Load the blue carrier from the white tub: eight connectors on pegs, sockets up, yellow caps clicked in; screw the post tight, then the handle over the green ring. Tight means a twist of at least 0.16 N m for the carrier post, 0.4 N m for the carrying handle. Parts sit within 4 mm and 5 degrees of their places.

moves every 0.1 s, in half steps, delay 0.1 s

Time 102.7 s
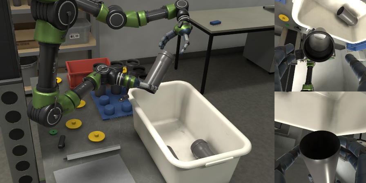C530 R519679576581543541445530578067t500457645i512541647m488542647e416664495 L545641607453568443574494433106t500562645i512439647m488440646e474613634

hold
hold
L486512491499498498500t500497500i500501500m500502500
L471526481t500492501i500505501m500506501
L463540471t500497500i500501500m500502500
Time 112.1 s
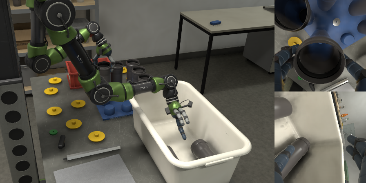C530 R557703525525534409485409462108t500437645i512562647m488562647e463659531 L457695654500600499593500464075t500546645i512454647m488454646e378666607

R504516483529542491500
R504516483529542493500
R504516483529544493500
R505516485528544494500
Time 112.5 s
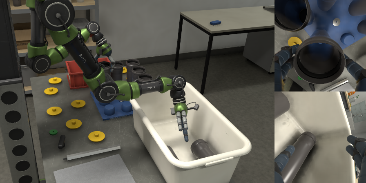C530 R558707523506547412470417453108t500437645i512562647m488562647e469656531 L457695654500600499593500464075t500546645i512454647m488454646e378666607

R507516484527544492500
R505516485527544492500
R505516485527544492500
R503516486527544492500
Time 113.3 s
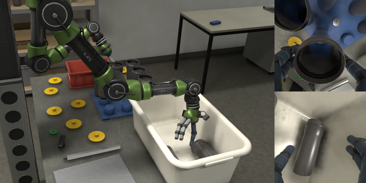C530 R559713519473571435441434453108t500437645i512562647m488562647e480651527 L457695654500600499593500464075t500546645i512454647m488454646e378666607

R500508494512518498500
hold
hold
hold
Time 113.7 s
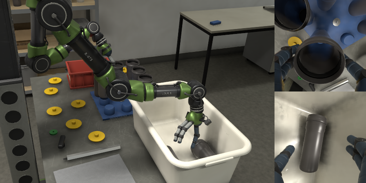C530 R559715518466576445434439457108t500437645i512562647m488562647e482650525 L457695654500600499593500464075t500546645i512454647m488454646e378666607

hold
hold
R503496503503504492500t500503500i500498500m500498500 L498512501501500502500
R509494507509508484500t500512502i500492501m500492501 L496524501501500504500
R514492514516512475500t500504501i500498501m500498501 L496536501
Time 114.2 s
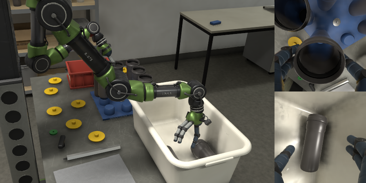C530 R560715518466577446432440457106t500438645i512561647m488561647e482650525 L457696654499600500593500464075t500546645i512454647m488454646e378666607

R518490519521514466500t500513501i500490501m500490501 L496542501
R521490522524516463500t500496499i500501499m500501499 L497544499
R521490522525516460500t500496499i500501499 L497546499
R521494520527518458500 L497546499
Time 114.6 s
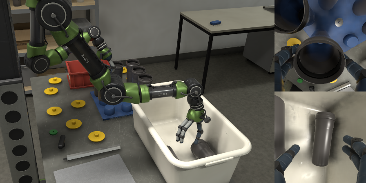C530 R564714522479589459418461457095t500444646i512556647m488556647e476654522 L457703654498600500593502464075t500546645i512454647m488454646e377665606

R520498518527518458500 L497544499
R519508516527518458500 L498530501
R520522512525516460500 L498516501
R517546504522512468500
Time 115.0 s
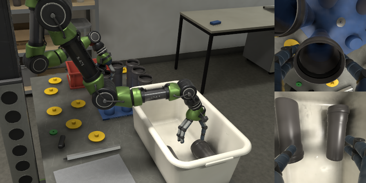C530 R567714525495596472409484461100t500441646i512558647m488558646e469658521 L457709654498600500593502464075t500546645i512454647m488454646e376665606

R514564497517510476500
R508574493509506486500
R506568489
R502560489
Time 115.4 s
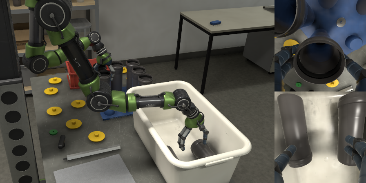C530 R570724525506598481406499466100t500441646i512558647m488558646e465660519 L457709654498600500593502464075t500546645i512454647m488454646e376665606

R503548490
R500530494
hold
hold
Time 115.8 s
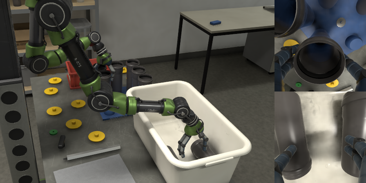C530 R570732523507598481406500466100t500441646i512558647m488558646e466659519 L457709654498600500593502464075t500546645i512454647m488454646e376665606

hold
hold
Rt500508500i500492500m500491500 Lt500485499i500512499m500513499
Rt500512500i500488500m500487500 L497498499t500499500i500500501m500500501
Rt500512500i500488500m500487500 Lt500502500i500499500m500499500
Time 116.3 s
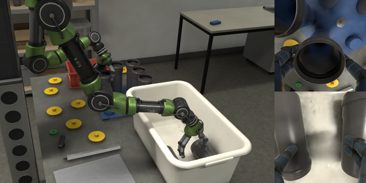C530 R570732523507598481406500466088t500447646i512553647m488552646e466660518 L457709654498600500593502464077t500546645i512453647m488453646e376665606

R498500501t500511500i500488500m500488500 L497494499t500503500i500498500m500498500
Rt500512500i500488500m500488500 L498482501t500503500i500497500m500497500
Rt500512500i500488500m500488500 L498464501t500508500i500492500m500493500
Rt500512500i500488500m500488500 L498446501t500512500i500489500m500489500
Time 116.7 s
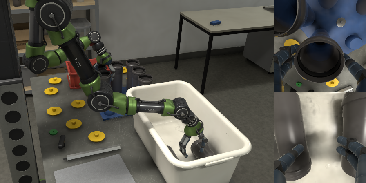C530 R570732523507598481406500466064t500459646i512540647m488539646e466660518 L457708654498600500593502464083t500550645i512450647m488450647e376665606

Rt500512500i500488500m500489500 L498434501i500492500
Rt500504499i500497500m500497500 L500434500t500505500m500495499
R499494498t500513497i500490498m500490498 L497440499
R499478498t500502500i500498500m500499500 L497460499
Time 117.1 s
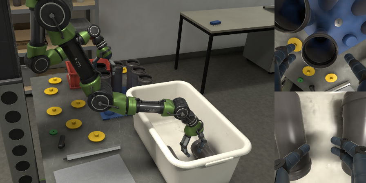C530 R570732523507598481406500466041t500471645i512529646m488529646e466659518 L457697654498600500593502464102t500560645i512441647m488441646e378666607

R497458499t500511497i500491498m500492498 L497478499
R498444501t500498501i500500501m500501501
R498440501
R498456501t500495502
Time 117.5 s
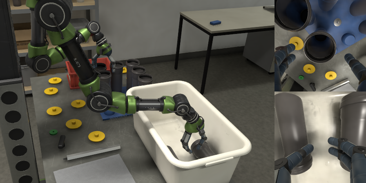C530 R570726523507598481406500466031t500477644i512524646m488524646e465660518 L457694654498600500593502464102t500560645i512441647m488441646e378666608

hold
hold
hold
hold
R497496499t500492500i500508500m500508500
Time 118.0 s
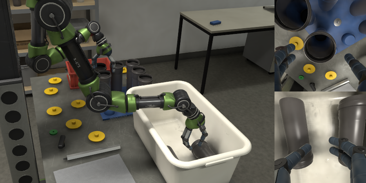C530 R570722523507598481406500466036t500473646i512526647m488526647e464660518 L457694654498600500593502464102t500560645i512441647m488441646e379666608

Rt500483500i500517500m500517500
R498494501t500476500i500524500m500524500
R498492501t500473500i500528500m500527500
R497482503t500477500i500524500m500524500
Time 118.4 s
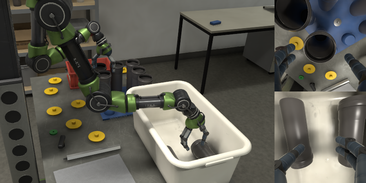C530 R570722523507598481406500466072t500455646i512544647m488544647e464660518 L457694654498600500593502464102t500560645i512441647m488441646e379666608

R498472505
R496462506i500507499
R494460507
R496468506
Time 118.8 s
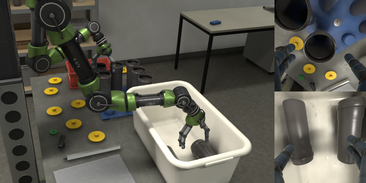C530 R570718524507598481406500466109t500436646i512563647m488563647e464660518 L457694654498600500593502464102t500560645i512441647m488441646e379666608

hold
hold
hold
hold
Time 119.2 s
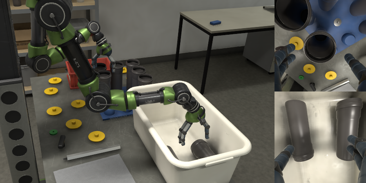C530 R570715525507598481406500466110t500436646i512563647m488563647e464660519 L457694654498600500593502464102t500560645i512441647m488441646e379666608

R493506494501502508500t500503500i500496500m500497500
R489514487501504519500t500510500i500489500m500489500
R483524479500506532500t500506501i500495501m500496501
R477532474499508541500t500501499i500498500m500499499
R471536470497510548500t500503499i500497500m500497499
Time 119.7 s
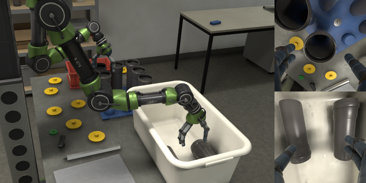C530 R568717523496598481406490468097t500443646i512556647m488557647e469658518 L457694654498600500593502464102t500560645i512441647m488441646e379666608

R464542467498512550500t500502499m500498499
R453552462499512552500t500504500m500496500
R444564460498512550500t500509501i500494501m500493501
R439574464498508539500t500519500i500487500m500485501
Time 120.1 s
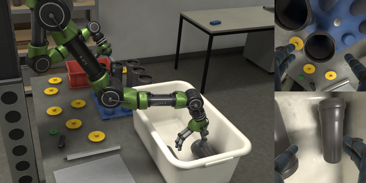C530 R562725518468593481411464474092t500445645i512553647m488555647e480652517 L457694654498600500593502464102t500560645i512441647m488441646e378666608

R441578469499506526500t500503500i500497500m500497500
R448572477t500494499i500503499m500503499
R457564482
R465554488
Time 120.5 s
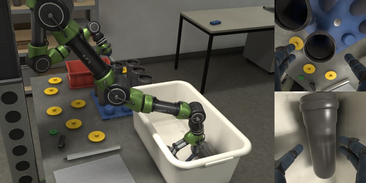C530 R553737513454587482416450477082t500450646i512549647m488550647e482651516 L457694654498600500593502464102t500560645i512441647m488441646e378666608

R472544489500500500500t500498500m500502500
R483528494
hold
hold
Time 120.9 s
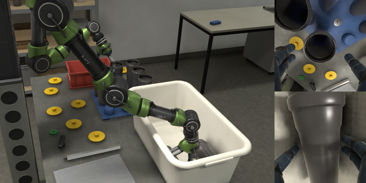C530 R549744511453587482416450477088t500446645i512552646m488552646e481651515 L457694654498600500593502464102t500560645i512441647m488441646e378666608

hold
hold
Rt500504500i500495500m500495500
Rt500512500i500487500m500488500
Rt500512500m500488500
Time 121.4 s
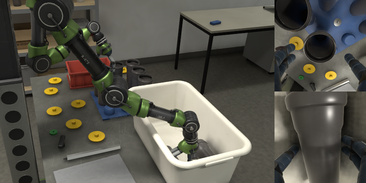C530 R549744511453587482416450477081t500450645i512548646m488548646e481652515 L457694654498600500593502464102t500560645i512441647m488441646e378666608

Rt500512500i500487500m500488500
Rt500499500i500501500
Rt500510499i500492500
Rt500522496i500484498m500486498
Rt500531494i500477497m500479497
hold
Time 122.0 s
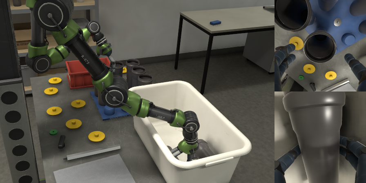C530 R549744511453587482416450477068t500456645i512542646m488542647e481652515 L457694654498600500593502464102t500560645i512441647m488441646e378666608

Rt500530494i500476496m500477496
hold
Rt500529494
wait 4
R498496501
R498478501
R498458501
R497442499
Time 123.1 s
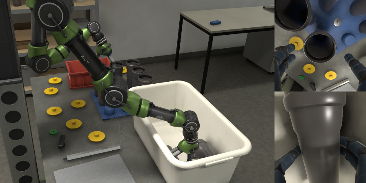C530 R549742511454587482416450477068t500457645i512542646m488542647e479652515 L457694654498600500593502464102t500560645i512441647m488441646e378666608

R496440500
R497454499
hold
hold
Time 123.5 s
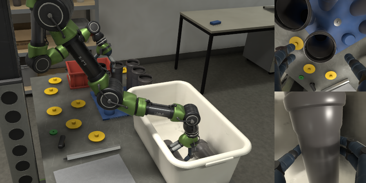C530 R548735511454587482416451477068t500457645i512542646m488542647e476654515 L457694654498600500593502464102t500560645i512441647m488441646e378666608

hold
hold
hold
R499492513498492494500 L521492494498504501500t500502500i500498499m500498500
R502488527496484491500 L546486487496506501500
